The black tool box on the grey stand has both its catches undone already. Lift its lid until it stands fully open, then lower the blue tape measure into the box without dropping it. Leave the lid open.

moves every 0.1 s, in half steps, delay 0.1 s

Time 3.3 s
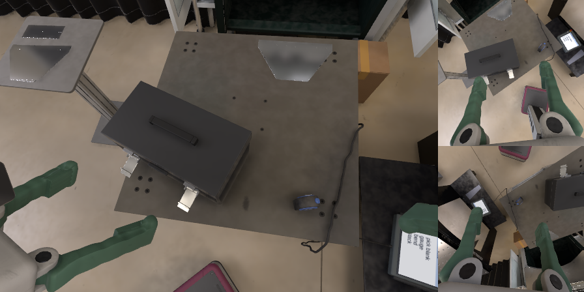C569 R546561239500600500441500581100e530525184 L465564257532580551586498449100e395523257

hold
L502500500
L508504498495500497500
L518510496491500494500
L530516496485502489500
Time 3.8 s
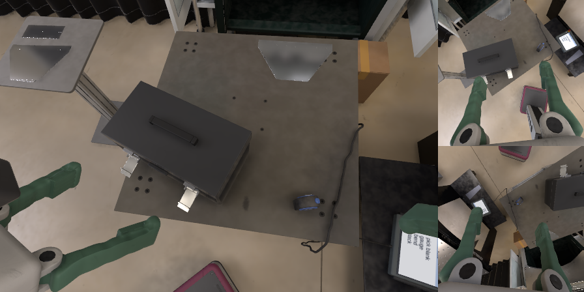C569 R546561239500600500441500581100e530525184 L466565256533581549586496449100e395523258

L542520495478502484500
L554526493472500481500e518526527
L562534491465496477500e512526520
L565538487458494474500e517544531
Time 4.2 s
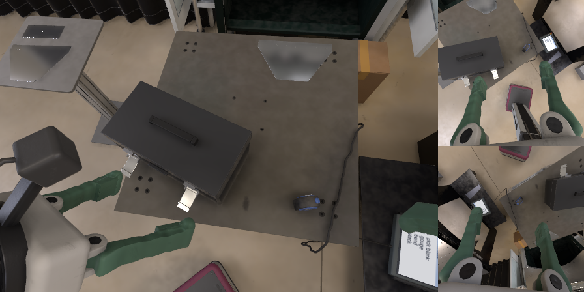C569 R546561239500600500441500581100e530524184 L476570256543583534584476451100e399528264

L569540488451490471500e517562535
R500500498 L570542492447484468500e513574532
L569546498442478465500e505584525
L564550505439472463500
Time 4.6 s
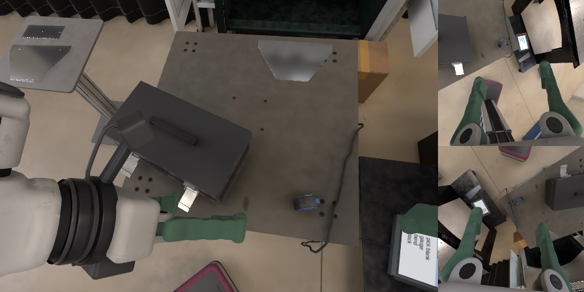C569 R546561239500600500441500581100e530524184 L490579254560579508578443475100e402541271

L554554513437466464500
L542560524438460466500
L525566534438454468500
L507574544441448469500
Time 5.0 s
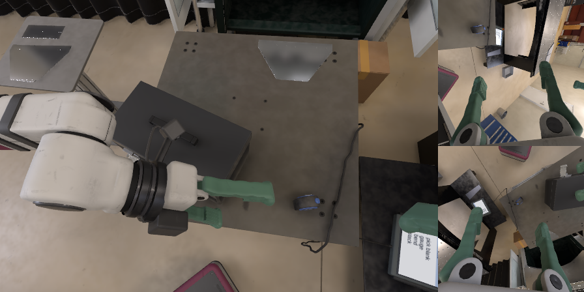C569 R546561239500600500441500581100e530524184 L501592258580560494559424527100e400562272

L486582552443444471500
L466586552448440474500
L445590550454440477500
L428592545461442479500
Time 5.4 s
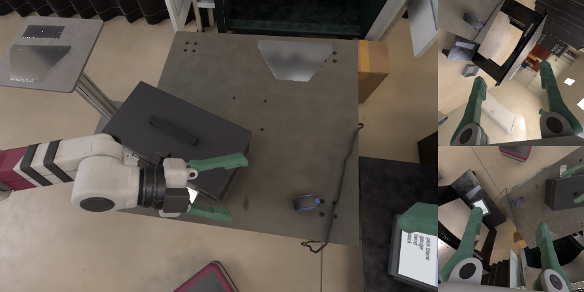C569 R546561239500600500441500581100e530524184 L497610269591541510521437575100e389582260

L412590538466442483500
L402584528472444485500e449524410
L398576519478450490500e456508417
L400566510482456491500e463504420
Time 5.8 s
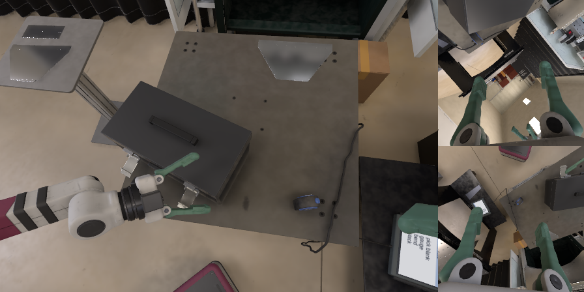C569 R546561239500600500441500581100e530524184 L477629276586535539478457588100e377592240

L405556503487460495500
L416546497491466496500
L429534494493472497500
L446524495496480499500
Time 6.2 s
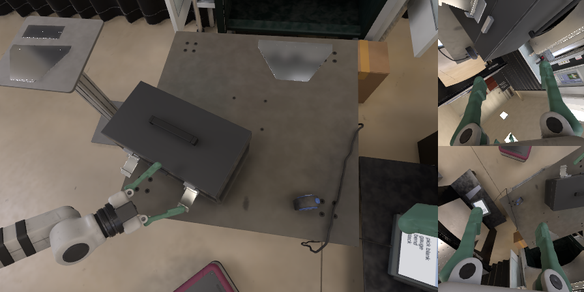C569 R546561239500600500441500581100e530524184 L458640276573535558452467581100e370592224

L464514495498488500500
L483508497498494500500
hold
hold
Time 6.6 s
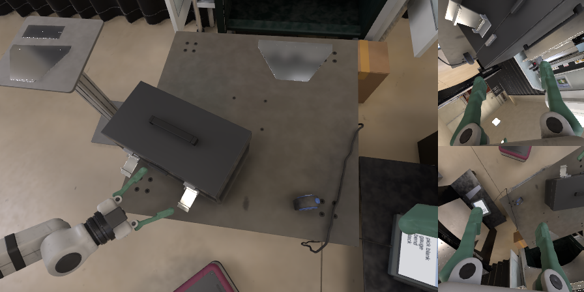C569 R546561239500600500441500581100e530524184 L451643275569536563445469577100e368591217

hold
hold
L480504502493490495500
L462508504484478493500
L456510505482474491500
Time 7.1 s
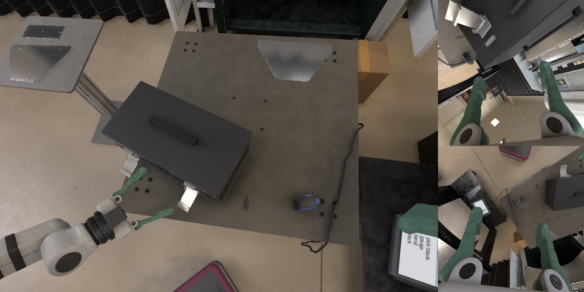C569 R546561239500600500441500581100e530524184 L449643275567537564442471576100e368591217

L456510507484474491500
L456512507486474491500
L459514508485474489500
L461516510487474488500
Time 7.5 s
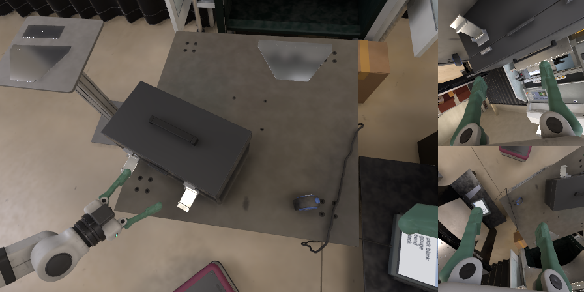C569 R546561239500600500441500581100e530524184 L440645277557541571427485567100e367590211

L464520512489474488500
L471530516494474489500
L482540520496478491500
L495546517
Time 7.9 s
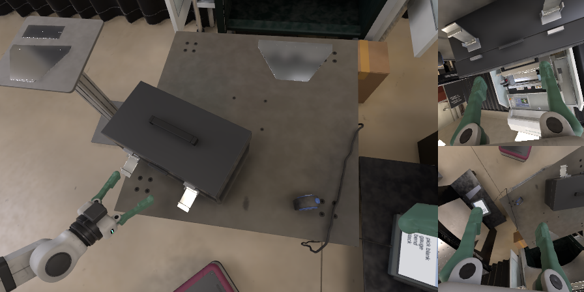C569 R546561239500600500441500581100e530524184 L432650280546542578414497552100e368593207

L505544515
L506528509
hold
hold
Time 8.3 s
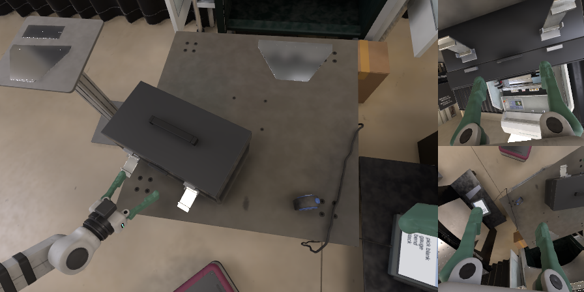C569 R546561239500600500441500581100e530524184 L432659283543542580412499547100e372600208

hold
hold
L510518518502500498490
L522536538505500497500
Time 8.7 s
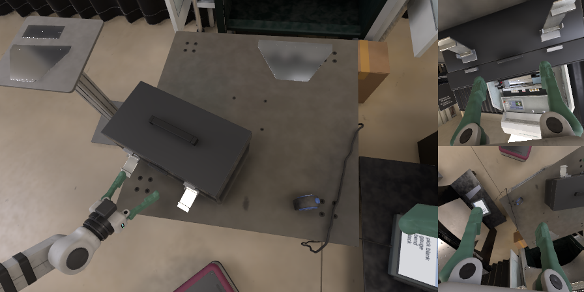C569 R546561239500600500441500581100e530524184 L432659283543542580412499548100e372600208

L526538546
L525534544502502498500
L519524535
L513514524
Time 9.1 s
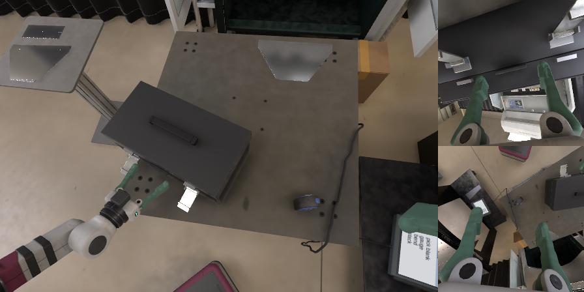C569 R546561239500600500441500581100e530524184 L437666292545538581412500548090e379607216

L506506511
hold
hold
L500500500500500502473
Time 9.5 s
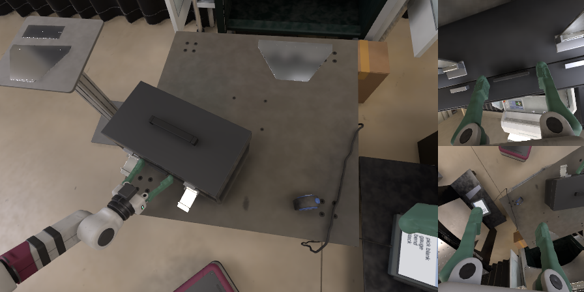C569 R546561239500600500441500581100e530524184 L439668295545538581412500548090e381609219

hold
hold
L500500498
hold
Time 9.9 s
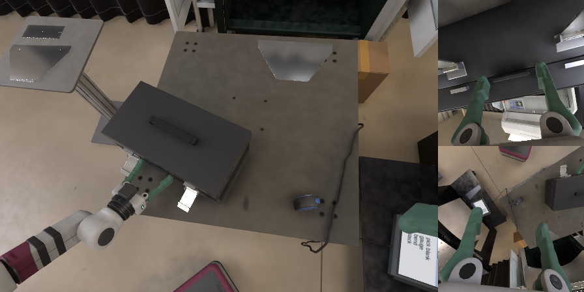C569 R546561239500600500441500581100e530524184 L439668295544539581412499548085e382609219

hold
hold
hold
L498500500500498500492
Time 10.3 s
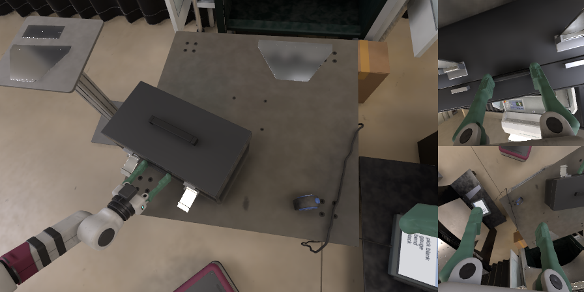C569 R546561239500600500441500581100e530524184 L439668295544539581412499548069e382609218

hold
hold
hold
hold
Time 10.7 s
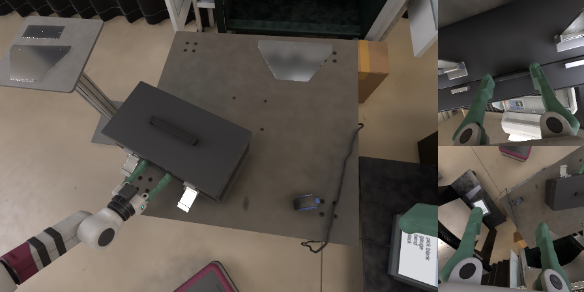C569 R546561239500600500441500581100e530524184 L439668295544539581412499548069e382609218

hold
L500480502495498503500
L501462504489498506500
L501458506491500504500
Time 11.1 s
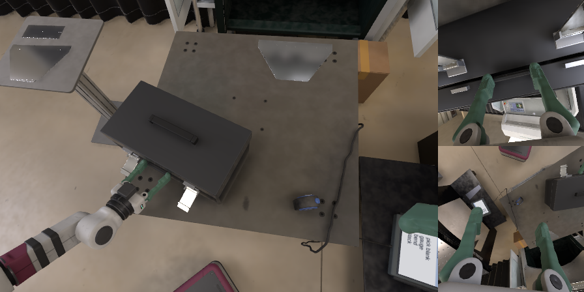C569 R546561239500600500441500581100e530524184 L439666295543543579412499548069e381608218

L504462507495498503500
L506464507495498503500
L504466509495498503500
L504468507493498504500
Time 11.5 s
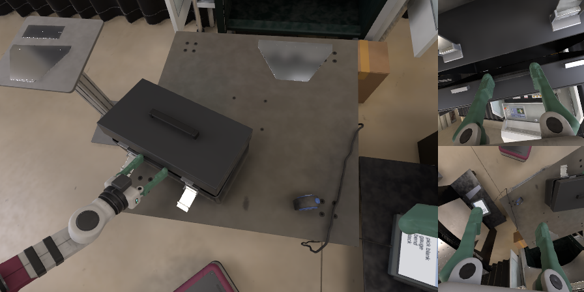C569 R546561239500600500441500581100e530524184 L439658296542549576413500549069e379607214

L509456513489496506500
L512440518487496507500
L517432525487500507500
L521428532491500506500
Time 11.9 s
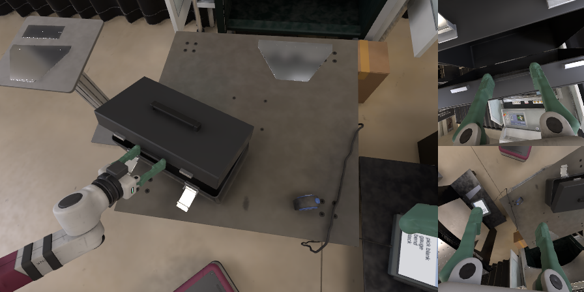C569 R546561239500600500441500581100e530524184 L441647299539558571412500548069e377604217

L526428539496500503500
L530428547
L534432554
L534438558
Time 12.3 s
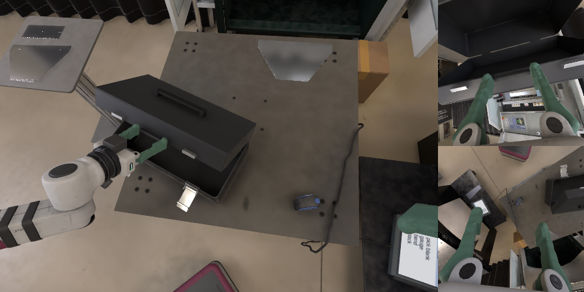C569 R546560239500600500441500581100e530524184 L446632308537562569412500547069e374588237

L537446562502502500500
L538452564
L540458565
L541462569
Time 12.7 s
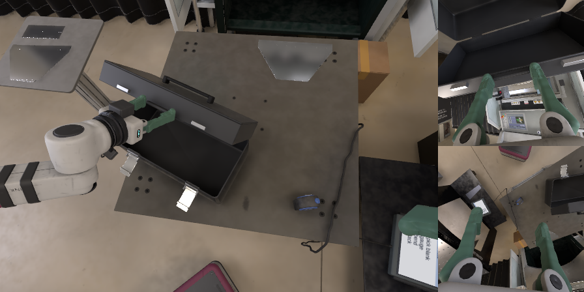C569 R546560239500600500441500581100e530524184 L453621321537562569412500548069e379575253

L541470571500500500500
L541476571496500503500
L539484570493498504500
L541490569491498504500
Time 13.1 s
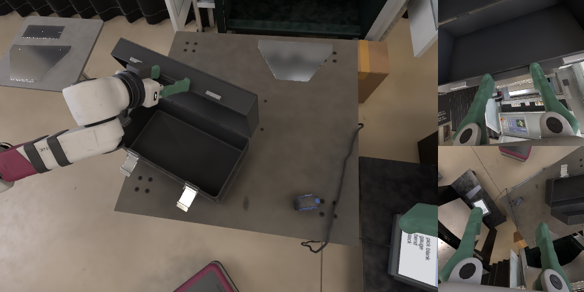C569 R546561239500600500442500581100e530524184 L462615337536565567413499549069e391581262

L538496564489498504500
L534498554489498506500
R499498496 L527500543491498506500
L521500532495498503500
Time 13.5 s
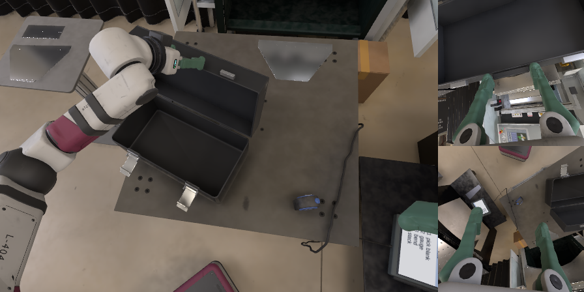C569 R546561240500600500441500581100e530524184 L470615351533573560413500549069e412589270

L514498518498498500500
Re504506501
L502494498502498500500
hold
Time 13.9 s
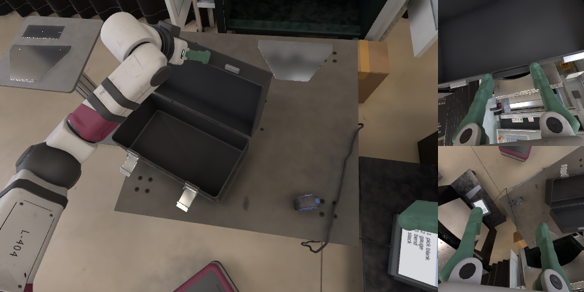C569 R546561240500600500441500581100e530524184 L472616355532575558413500549069e422590273

L502496498502498500517
hold
hold
L499496496
hold
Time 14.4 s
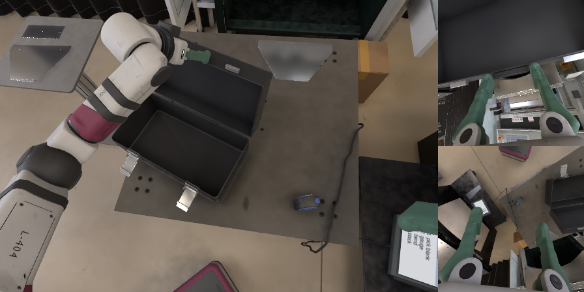C569 R546561240500600500441500581100e530525184 L472616355532575558413500549069e422590272

R500500498
hold
hold
L500502500500500500492
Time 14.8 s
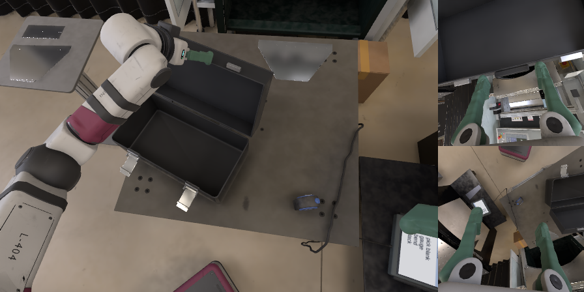C569 R546561239500600500441500581100e530525184 L472615355532575558412499548086e422590272

L494482491
L485456477
R499498496 L495450454500506500500
L516462429498516502500
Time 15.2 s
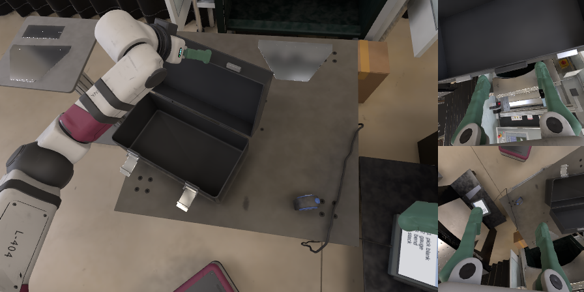C569 R546561240500600500441500581100e530524184 L471611353531575559412499548086e417588272

L541490420496524503500
L558520423496528503500
L567540429496530503500
L570550433496530501500
